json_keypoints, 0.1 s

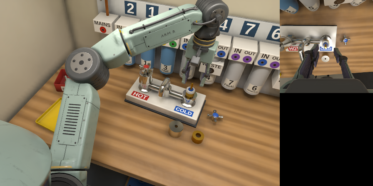R 756 -181 167, 0 0 -100, -11 -99 0, 46. Camera 154 -194 689, 65 23 -72, 34 -94 1
{"arm": {"points": [756.1, -180.5, 287.5, 759.9, -147.8, 167.5, 753.0, -213.4, 167.5]}}

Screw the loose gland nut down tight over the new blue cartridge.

{"arm": {"points": [729.9, -194.3, 291.5, 734.0, -157.6, 171.5, 726.2, -231.1, 171.5]}}
